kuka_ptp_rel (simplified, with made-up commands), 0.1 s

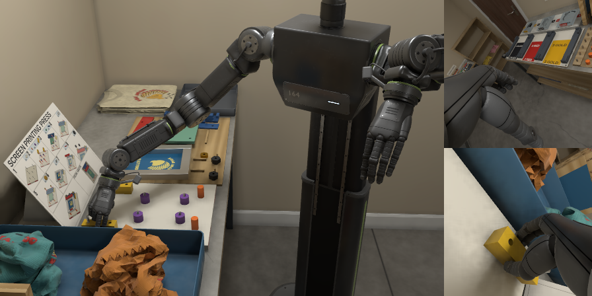R joints 12 40 -3 62 63 -43 -61, 515 -483 43, 13 -24 -96, 87 48 0, 24, tips 13 20 104, 20 57 105, 5 57 105, -8 35 48, -18 34 43. L joints 144 65 -127 115 88 -68 48, 501 285 492, 0 0 -100, -100 0 0, 81, tips 13 10 103, 18 -89 104, 3 -90 105, -11 -90 102, -24 -88 86. Torso joints 915. Base. Camera 1305 494 962, -72 -49 -48, -55 83 -2

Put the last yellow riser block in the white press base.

R: PTP_REL {A1 -0.15, A2 0.12, A3 0.03, A4 0.44, A5 -0.18, A6 -0.14, A7 0.41}
R: GRIP(9.8)
R: SET_thumb({thumb_x -0.7, thumb_y -5.6, thumb_z 3.0})
R: SET_index({index_x -0.3, index_y 3.2, index_z 0.9})
R: SET_middle({middle_x 0.6, middle_y 2.9, middle_z 0.7})
R: SET_ring({ring_x 0.1, ring_y 1.3, ring_z -0.6})
